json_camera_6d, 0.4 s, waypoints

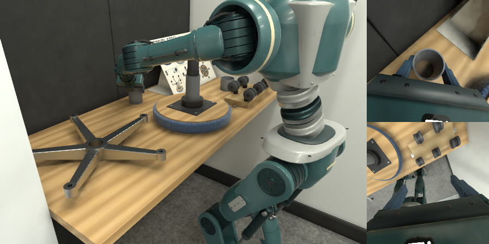R 353 -383 1134, -1 89 45, 76 -29 58, 110. L -228 -151 1295, 5 31 95, 100 4 -7, 64. Base. Camera 507, 1 -89 -45
{"right": {"position": [0.353, -0.383, 1.134], "rotation": [-0.650, -0.345, 0.677, 0.760, -0.286, 0.584], "gripper": 0.110}, "left": {"position": [-0.228, -0.151, 1.295], "rotation": [0.060, -0.949, 0.310, 0.997, 0.041, -0.065], "gripper": 0.064}, "base": [0.000, 0.000, 0.000]}

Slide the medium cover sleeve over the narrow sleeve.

{"right": {"position": [0.352, -0.383, 1.134], "rotation": [-0.650, -0.345, 0.677, 0.760, -0.286, 0.584], "gripper": 0.110}, "left": {"position": [-0.227, -0.160, 1.291], "rotation": [0.060, -0.949, 0.310, 0.997, 0.042, -0.063], "gripper": 0.055}, "base": [0.000, 0.000, 0.000]}
